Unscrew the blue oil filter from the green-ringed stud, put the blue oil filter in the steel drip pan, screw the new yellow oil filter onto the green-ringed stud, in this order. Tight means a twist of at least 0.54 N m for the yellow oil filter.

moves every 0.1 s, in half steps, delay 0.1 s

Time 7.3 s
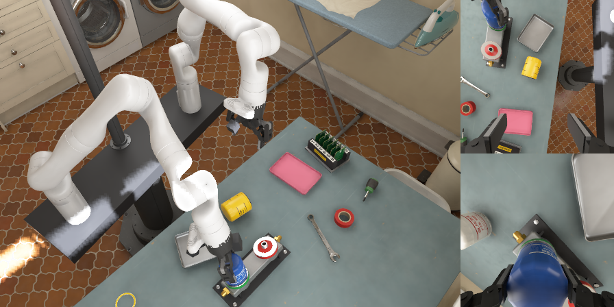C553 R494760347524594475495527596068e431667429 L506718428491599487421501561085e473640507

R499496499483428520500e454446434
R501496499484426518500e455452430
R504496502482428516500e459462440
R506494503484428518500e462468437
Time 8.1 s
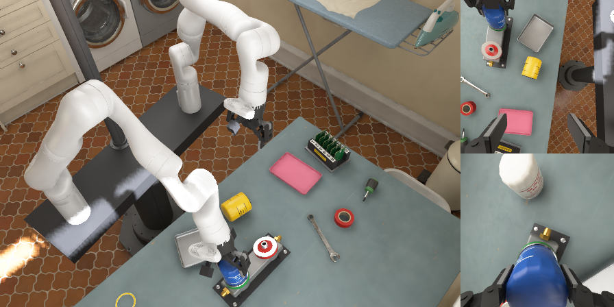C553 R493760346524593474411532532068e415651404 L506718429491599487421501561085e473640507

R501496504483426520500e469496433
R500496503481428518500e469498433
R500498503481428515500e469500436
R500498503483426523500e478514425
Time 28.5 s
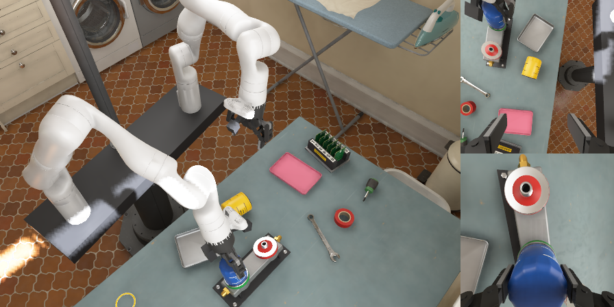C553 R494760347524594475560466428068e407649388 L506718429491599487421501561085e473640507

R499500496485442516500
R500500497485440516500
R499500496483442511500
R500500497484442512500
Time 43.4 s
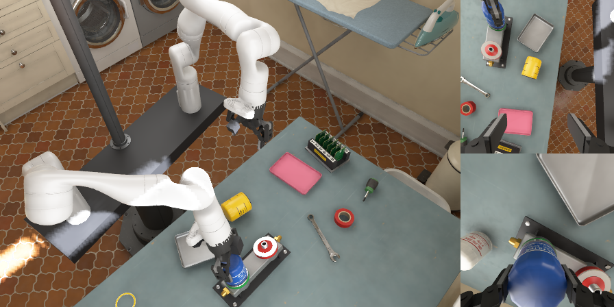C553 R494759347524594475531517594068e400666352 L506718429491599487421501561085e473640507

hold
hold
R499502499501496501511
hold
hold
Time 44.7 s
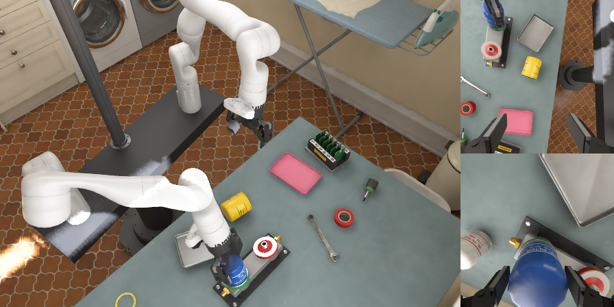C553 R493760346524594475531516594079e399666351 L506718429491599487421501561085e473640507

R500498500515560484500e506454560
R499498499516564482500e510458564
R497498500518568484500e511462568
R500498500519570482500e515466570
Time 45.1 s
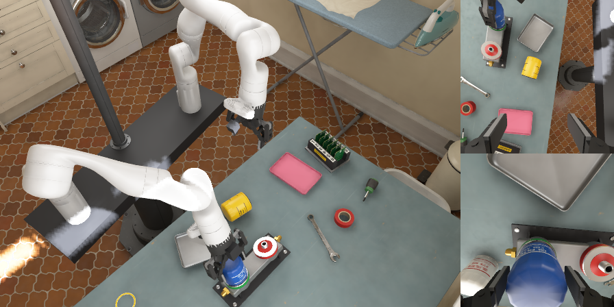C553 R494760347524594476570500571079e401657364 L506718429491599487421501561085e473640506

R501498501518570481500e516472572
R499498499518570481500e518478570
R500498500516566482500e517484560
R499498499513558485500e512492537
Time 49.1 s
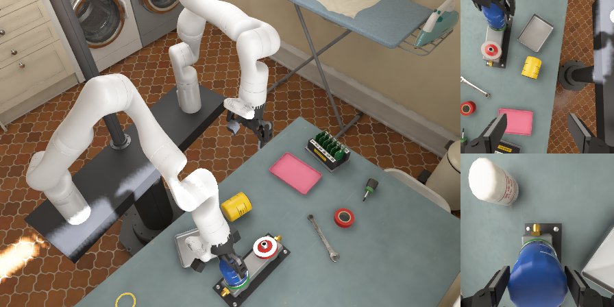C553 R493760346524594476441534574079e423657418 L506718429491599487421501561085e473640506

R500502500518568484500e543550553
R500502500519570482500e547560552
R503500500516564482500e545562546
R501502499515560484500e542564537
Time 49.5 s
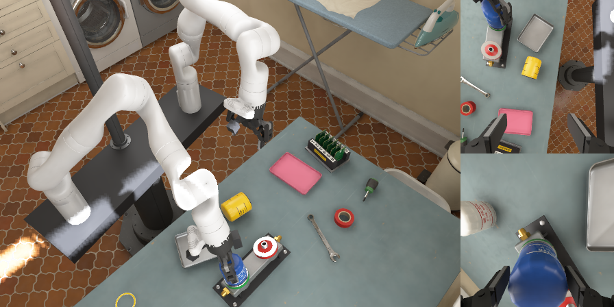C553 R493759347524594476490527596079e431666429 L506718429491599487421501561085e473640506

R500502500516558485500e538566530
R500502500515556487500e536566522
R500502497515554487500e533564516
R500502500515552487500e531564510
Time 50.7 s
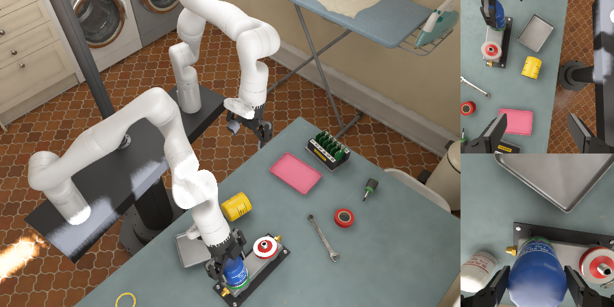C553 R494759347524594476561505579073e444690438 L506718429491599487421501561085e473640507

R500500500500500500490
R500500500500500500490
R500500500500500500490
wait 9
R500502500
R500504500
hold
hold
R500504500495476507500e489474497
R499504501488454514500e475444490
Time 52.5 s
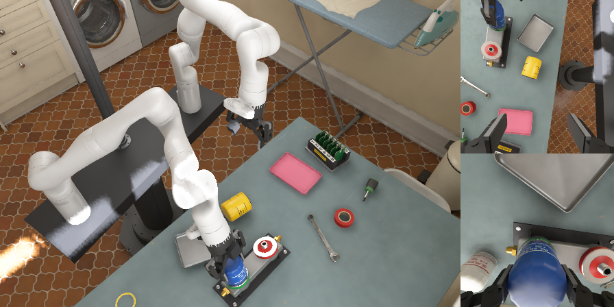C553 R494760347524594476559506580068e444690438 L506718429491599487421501561085e473640507

R500502500487444515500e468434483
R500500500485440516500e466432477
R500500500484438515500e462432473
R500498500482434516500e459432467
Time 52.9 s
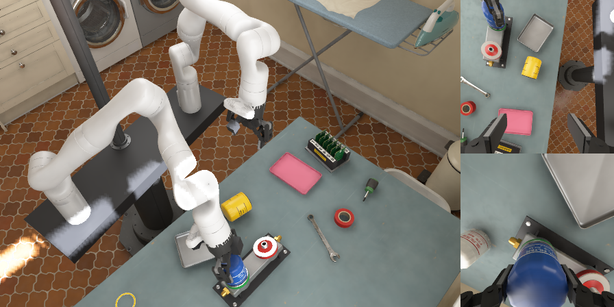C553 R493760347524594476522519596068e438677435 L506718429491599487421501561085e473640507

R497498500482432519500e458436460
R501496501484428518500e454434447
R500496500485426519500e451436434
R501496501481428518500e456450443
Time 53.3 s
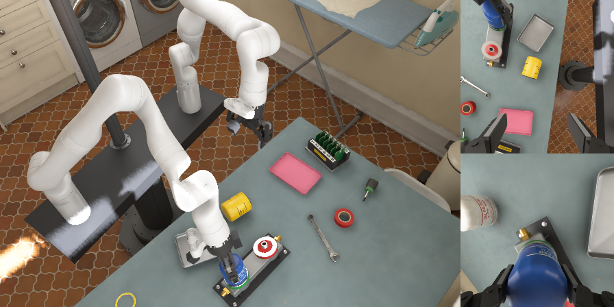C553 R493761346523594474468533589068e428663426 L506718428491599487421501561085e473640507

R501496501488436516500e462460440
R503496503484440515500e467470455
R503496503485440513500
R501496501485440513500
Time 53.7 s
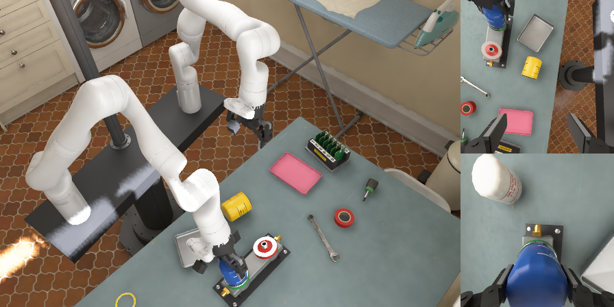C553 R493761346523594475428534561068e421655414 L506718429491599487421501561085e473640507

R500496500485442513500
R500496500484442512500
R500496500485440513500
R500496500485440513500
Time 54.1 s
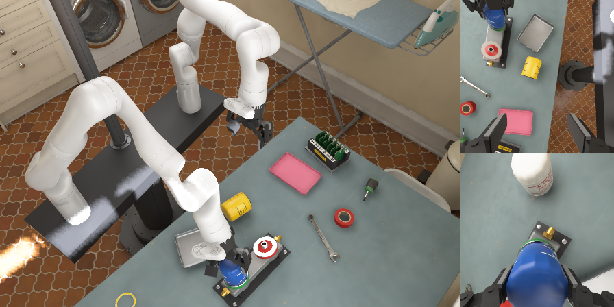C553 R494760347523594476406528520067e418653410 L506718429491599487421501561085e473640507

R500496500485440513500
R500496500485440513500
R500496500485442513500
R500496500485442513500
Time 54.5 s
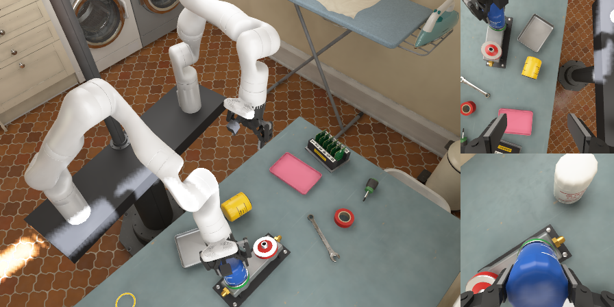C553 R493760347523594476405517473067e416651406 L506718429491599487421501561085e473640507

R500496500485442513500
R500496500485442513500
R500496500485442513500
R500496500488444514500
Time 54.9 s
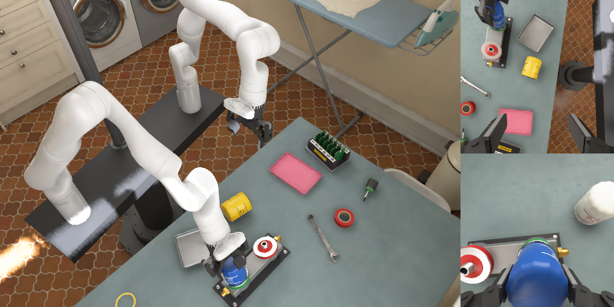C553 R493760347524594475426501433067e413650401 L506718429491599487421501561085e473640507

R500496500488444514500
R500496500487444512500
R500498500487444512500
R500498500488444514500
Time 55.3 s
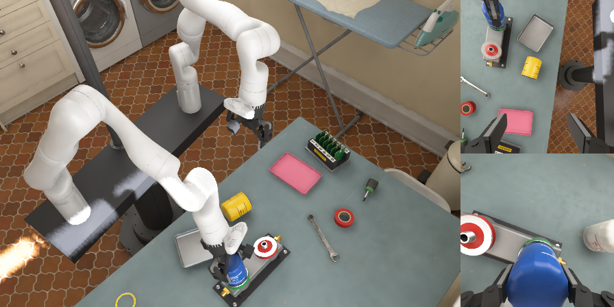C553 R493760347524594475462485409067e411649397 L506718429491599487421501561085e473640507

R500498500488444514500
R500498500488446514500
R500498500488446514500
R501498501487444515500
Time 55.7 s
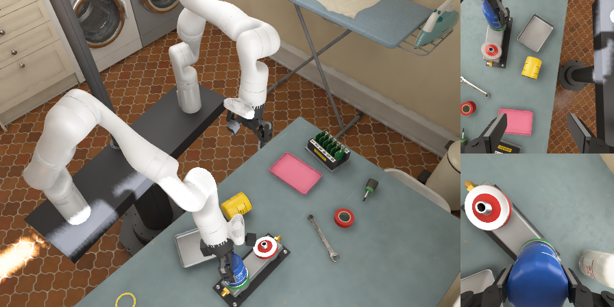C553 R493760347524594475506473404067e410649393 L506718429491599487421501561085e473640507

R501498501487444515500
R501498501488444514500
R501498501488444514500
R501498501487444515500
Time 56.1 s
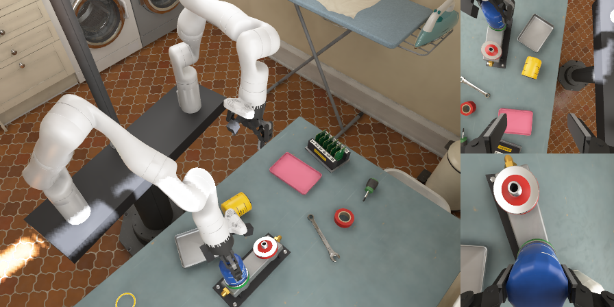C553 R493760346524594475549466420067e408649389 L506718429491599487421501561085e473640507

R501498501487446515500
R501498501487446515500
R501498501487444515500
R501498501487444515500
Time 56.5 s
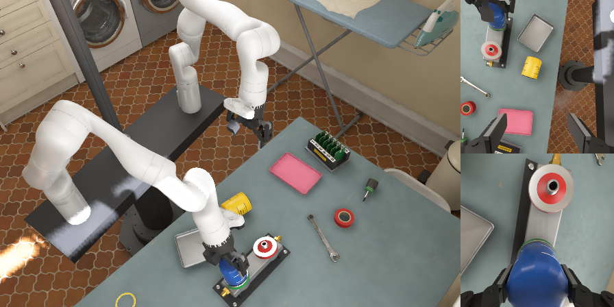C553 R493760346524594475581467452067e406650385 L506718429491599487421501561085e473640507

R501498501487442515500e490506471
R501500501485436516500e484512450
R501500501482430519500e482520433
R501500501482430519500e482528427
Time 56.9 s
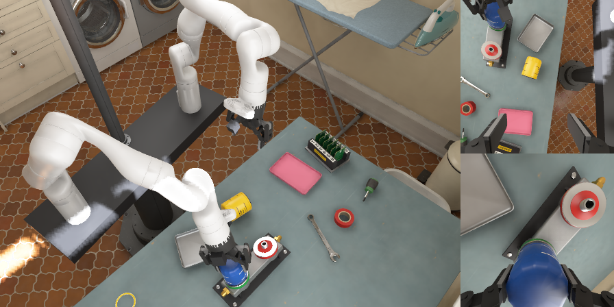C553 R493760346524594475597475500067e404651378 L506718429491599487421501561085e473640507

R501500501484432518500e484534428
R500500503485432519500e488538430
R500500503485436519500e490544433
R501500501485440516500e492546437
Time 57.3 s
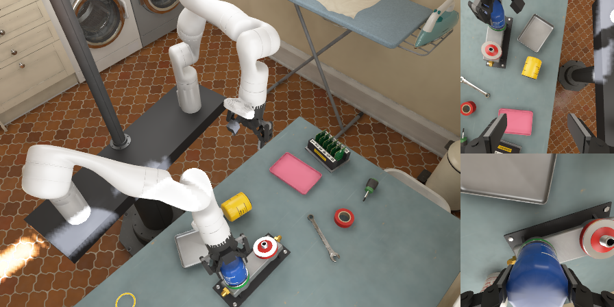C553 R493760346524594475585492552067e400658362 L506718428491599487421501561085e473640507

R501500501485440516500e496548442
R500500500487442515500e498550448
R500500500487446515500e501552450
R500500500487446515500e502556455
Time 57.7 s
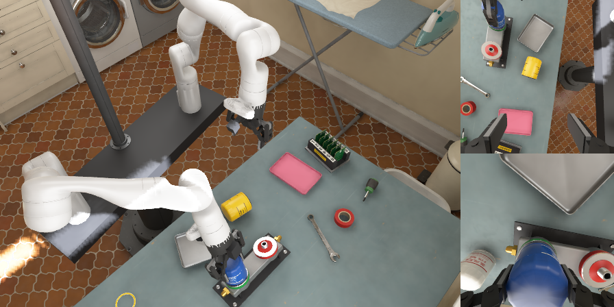C553 R494760347524594476553508584067e399668349 L506718429491599487421501561085e473640507

R500500500488450514500e505552461
R500500500493470507500e504532478
hold
R500500500500498500500
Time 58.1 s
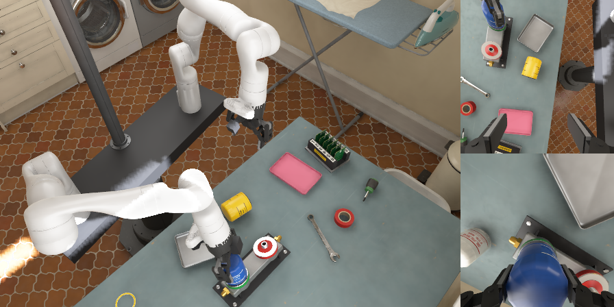C553 R494760347524594476525518595067e400678342 L506718429491599487421501561085e473640507

hold
hold
R500498500500502500511
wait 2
R499498501501504499500
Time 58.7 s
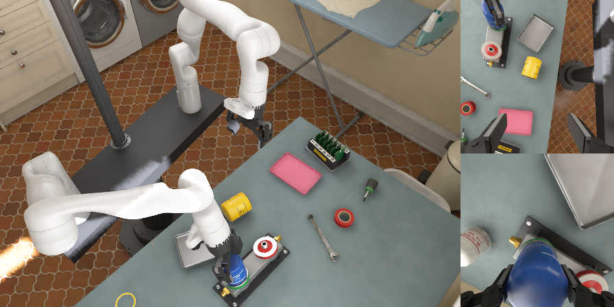C553 R494760347524594476525518595067e400679341 L506718429491599487421501561085e473640507

R497502503507524496500e498476515
R499506501512544489500e497454532
R500500503513552485500e495446542
R497500500515556487500e499448547
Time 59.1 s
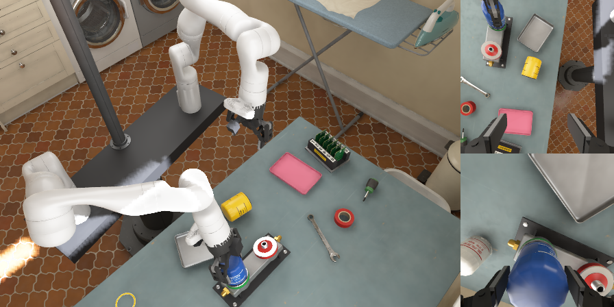C553 R494760347524594476542512590078e399673345 L506718429491599487421501561085e473640506

R499500499516558485500e500448551
R501498501516558485500e502450555
R499498501516560485500e506454560
R500498500516564482500e507456564
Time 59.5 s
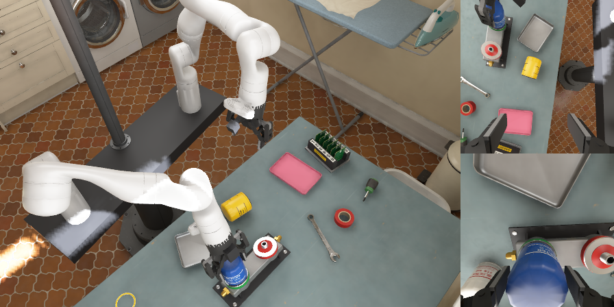C553 R493760347524594476578496562078e400662357 L506718429491599487421501561085e473640506

R499500499516566482500e510462567
R500500500516568482500e514468569
R499498501518570481500e517472569
R499498501518568481500e517476569
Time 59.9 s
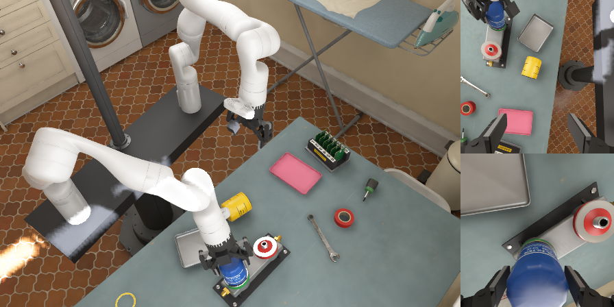C553 R493760347524594475597479513078e403653372 L506718429491599487421501561085e473641506

R499500499516564482500e520484563
R500498500516558485500e517490552
R501498499515554487500
R500500500512554486500
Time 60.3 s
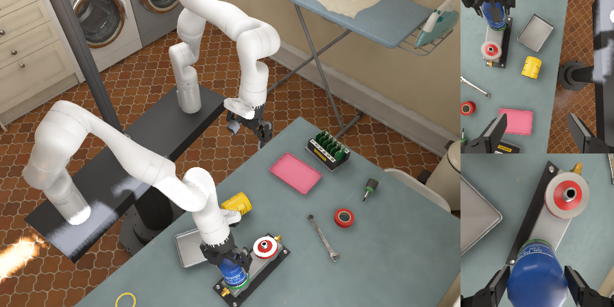C553 R493760347524594476587468462078e406649386 L506718429491599487421501561085e473641506

R499502501512554486500
R500500500513554485500
R500500497515554487500
R499500501515554487500
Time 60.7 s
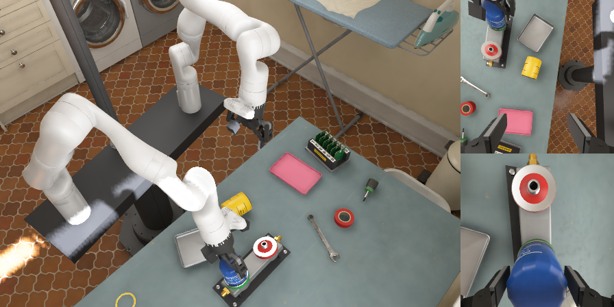C553 R493760346524594476558466426078e408649390 L506718429491599487421501561085e473640506

R500500500512554486500
R500500500513554485500
R500500500513554485500
R499500499515556487500
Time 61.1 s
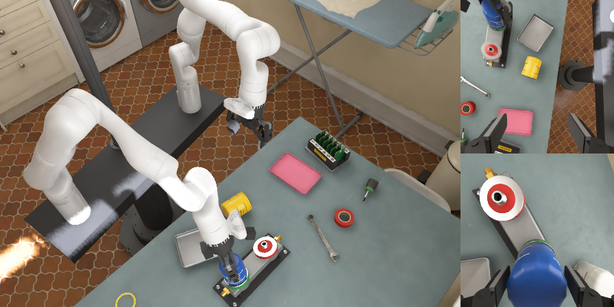C553 R494760347524594476518471406078e410649394 L506718429491599487421501561085e473640506

R500500503515556487500
R500502500513556485500
R500502500513556485500
R500500500515556487500
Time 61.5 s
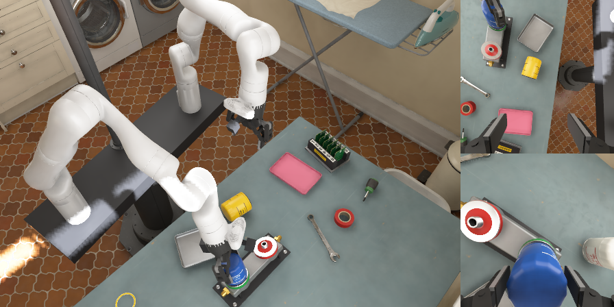C553 R493760347524594476473483405078e411649398 L506718429491599487421501561085e473640506

R500500500515556487500
R501500501513556485500
R500500500513556485500
R500500500515556487500
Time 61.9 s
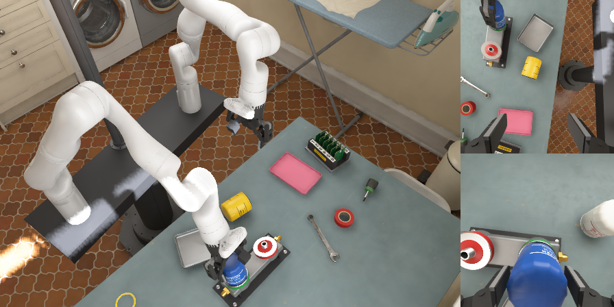C553 R494760347524594476433498426078e413650402 L506718429491599487421501561085e473640506

R499502499515556487500
R500500500513556485500
R500500500513556485500
R500500500515556487500
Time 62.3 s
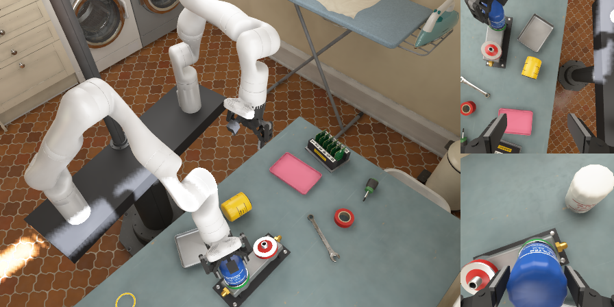C553 R493760347524594476408514463078e415651406 L506718429491599487421501561085e473640506

R500502500515556487500
R500500500513556485500
R500500500515556487500
R500500500515554487500
